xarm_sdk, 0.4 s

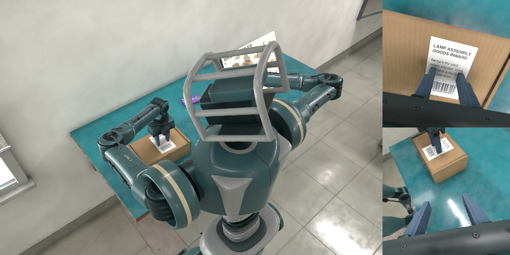R 398 -280 190, 27 63 -73, 94 -34 5, 60. L 481 -27 90, 0 1 -100, -3 -100 -1, 39. Base. Camera -337 438 1128, 56 -43 -71, -61 -79 0
right.set_servo_cartesian([398.4, -280.2, 189.5, 176.0, -43.3, 73.1])
right.set_gripper_position(460)
left.set_servo_cartesian([481.3, -26.8, 90.2, -179.6, 0.1, -1.7])
left.set_gripper_position(304)
base.move(0.0, 0.0, 0.0)

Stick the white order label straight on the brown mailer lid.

right.set_servo_cartesian([399.3, -280.5, 189.0, 176.2, -43.3, 73.0])
left.set_servo_cartesian([495.1, -26.4, 103.8, -179.2, 0.4, -1.5])
left.set_gripper_position(309)
base.move(0.1, 0.0, 0.0)
